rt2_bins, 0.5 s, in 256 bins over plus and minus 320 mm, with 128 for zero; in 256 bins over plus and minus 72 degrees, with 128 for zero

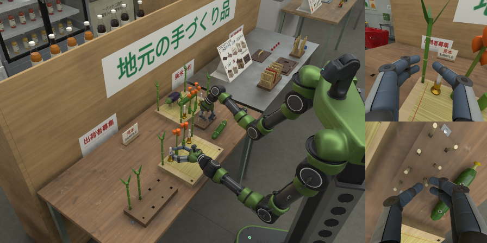R 525 -577 61, -9 -10 -99, -96 -27 11, 12, tips 0 -15 146, 12 14 146, -12 14 147. L 669 -144 152, 99 -11 -6, -11 -99 2, 24, tips 0 21 146, 12 -20 146, -12 -20 147. Base. Camera 465 1050 1372, 10 -76 -64, -99 -16 3

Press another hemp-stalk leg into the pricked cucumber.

0 128 128 128 128 128 128 250 128 130 128 128 126 128 128 126 128 128 128 128 128 128 128 205 128 128 128 128 128 128 128 128 128 128 128 128
